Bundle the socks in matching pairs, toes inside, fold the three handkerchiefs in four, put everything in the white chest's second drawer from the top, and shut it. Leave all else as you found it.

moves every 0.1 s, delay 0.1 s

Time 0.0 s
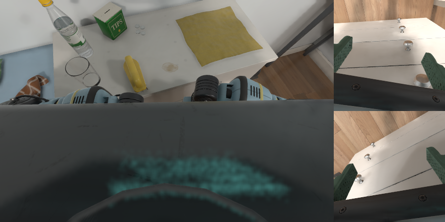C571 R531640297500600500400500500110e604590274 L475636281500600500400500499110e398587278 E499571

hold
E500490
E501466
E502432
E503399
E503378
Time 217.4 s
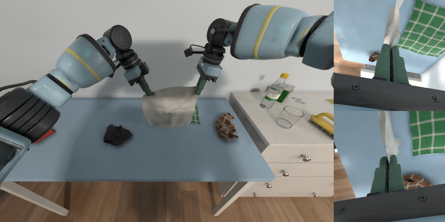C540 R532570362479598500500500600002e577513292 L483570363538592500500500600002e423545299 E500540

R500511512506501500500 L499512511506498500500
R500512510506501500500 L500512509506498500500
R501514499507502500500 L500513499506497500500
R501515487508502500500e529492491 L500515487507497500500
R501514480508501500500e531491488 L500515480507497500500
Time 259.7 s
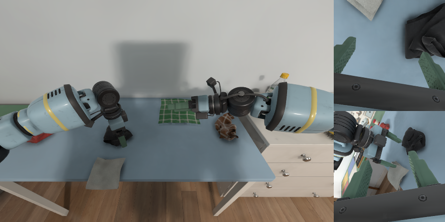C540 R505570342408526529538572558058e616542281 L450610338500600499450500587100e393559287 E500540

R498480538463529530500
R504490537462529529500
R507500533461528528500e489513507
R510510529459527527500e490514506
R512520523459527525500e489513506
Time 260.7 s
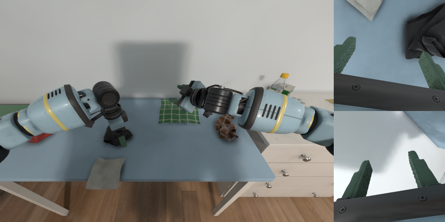C540 R511575369451540577442552437058e605554288 L450610338500600499450500587100e393559287 E500540

R528525496471527507500
R529524493474525504500
R527523489475522501500
R525521486477521500500
R521517483478519500500
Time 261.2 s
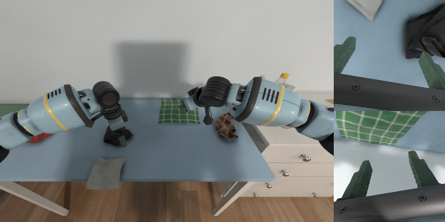C540 R526589366479574564411512457058e602552290 L450610338500600499450500587100e393559287 E500540

R518514480480517500500
R515512480482514499500
R514514481482513499500e495506502
R513517482483513500500e496510501
R512517483485511500500e498510500
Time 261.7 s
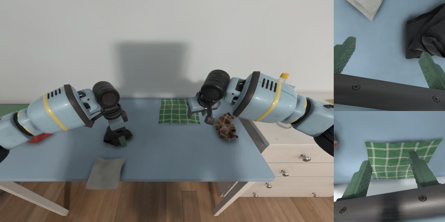C540 R535597356495593537401501483058e600552291 L450610338500600499450500587100e393559287 E500540

R510514485487509499500e498508500
R507510487490507499500e497506501
R504507491493505499500
R503504494495503500500
hold
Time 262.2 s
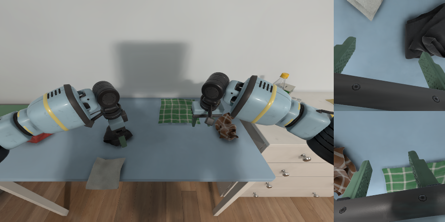C540 R540603348500599516400500499058e599556291 L450610338500600499450500587100e393559287 E500540

hold
hold
B502500500
B511498500
B526496500
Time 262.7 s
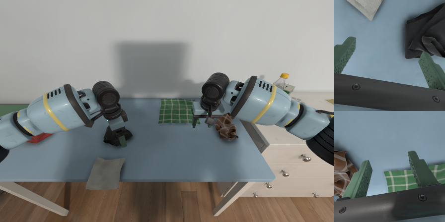C540 R540604348500599514400500500058e599557291 L450609338500600499450500587100e393559287 E500540

B540493501
B549492501
B549492501
B541493501
B526496501
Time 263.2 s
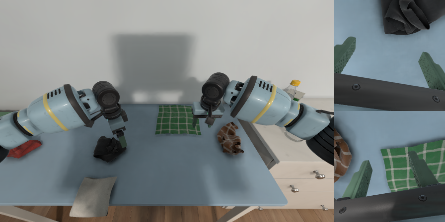C540 R540604347500599514400500500058e599556287 L450610337500600499450501587100e393558283 E500540

B510499500
hold
hold
hold
hold
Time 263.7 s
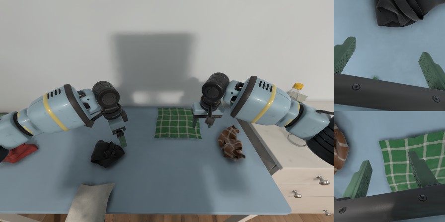C540 R540604348500599514400500500058e599557292 L450609338500600499450500587100e393559288 E500540

hold
hold
hold
hold
R488509509500500500514
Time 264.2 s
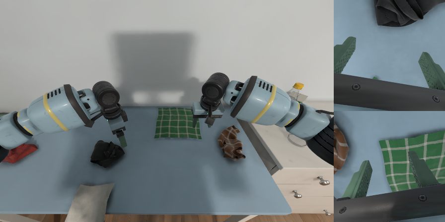C540 R540604348500599514400500500058e599556291 L450610338500600499450500587100e393559287 E500540

R476517518499501500527
R470521521
R470520521500501500524
R471521521
R471521521500501500512
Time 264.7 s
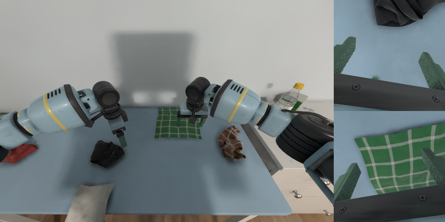C540 R528613357500599513400500502098e585560296 L450610338500600499450500587100e393559287 E500540

R471520522
R472520520
R482519512500500500500
R494517504
R501515501
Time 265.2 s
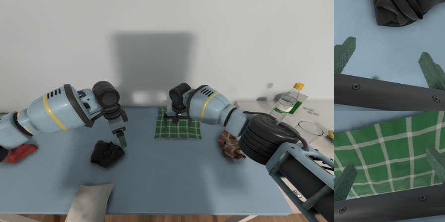C540 R516624366500599511400500503110e562563298 L450610338500600499450500587100e393559287 E500540

R501515500
R500516501
R499515500
R500509500
hold
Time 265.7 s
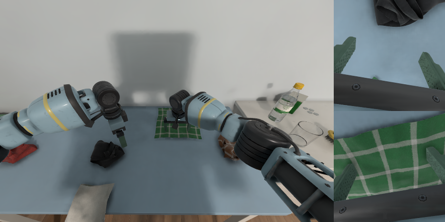C540 R516631366500599512400500503110e559567297 L450610338500600499450500587100e393559287 E500540

R500500500
hold
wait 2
R500501500
hold
R500502500
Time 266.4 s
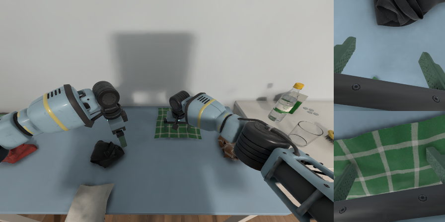C540 R516632366500599512400500503110e559567297 L450610338500600499450500587100e393559287 E500540

R500503501
R500503501
R500502500
R500502500
R500503500
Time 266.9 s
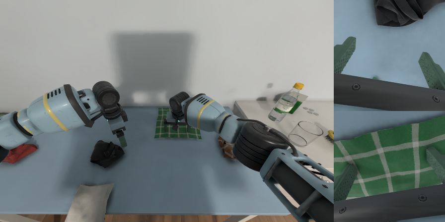C540 R516633366500599512400500503110e558568297 L450610338500600499450500587100e393559287 E500540

R500503501
R500503501
hold
hold
R500503495
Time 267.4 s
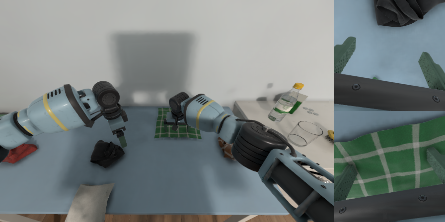C540 R516634366501599512400500503110e557568297 L450610338500600499450500587100e393559287 E500540

R499503485
R499504477
R500504474
R500505474
R499506474
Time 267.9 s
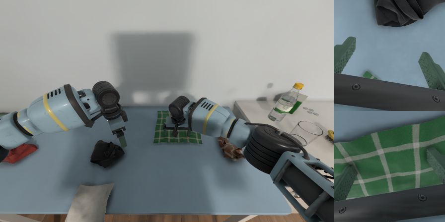C540 R515634357501599513400500502110e567570296 L450610338500600499450500587100e393559287 E500540

R499506474
R499506473
R500506473
R500507473
R500507473
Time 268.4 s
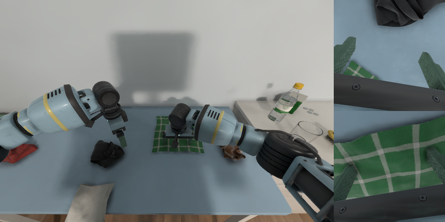C540 R514634344501599513400500502110e576574294 L450610338500600499450500587100e393559287 E500540

R499507473
R499507473
R499507472
R500507473499499500500
R500507473
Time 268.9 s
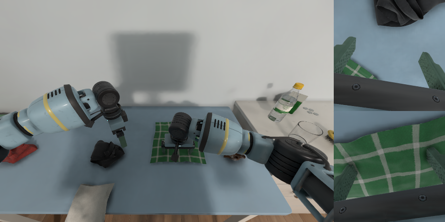C540 R513634331501599513400500502110e582576292 L450610338500600499450500587100e393559287 E500540

R500507473
R500507473
R499507472
R499507472
R500507473
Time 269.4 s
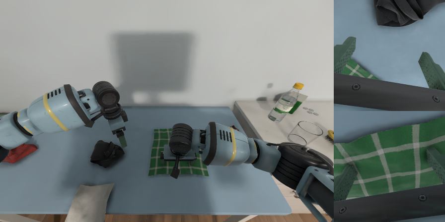C540 R512634318501599513400500501110e585579289 L450610338500600499450500587100e393559287 E500540

R500507473
R500507473
R500506472
R500506472
R499506473
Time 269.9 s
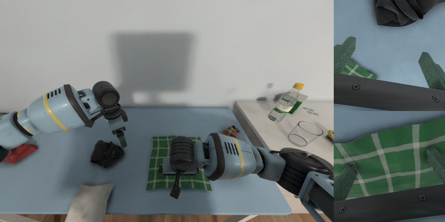C540 R512634305501599513400500501110e587583287 L450610338500600499450500587100e393559287 E500540

R499506473
R499506473499499500500
R500506473
R500506472
R500506472
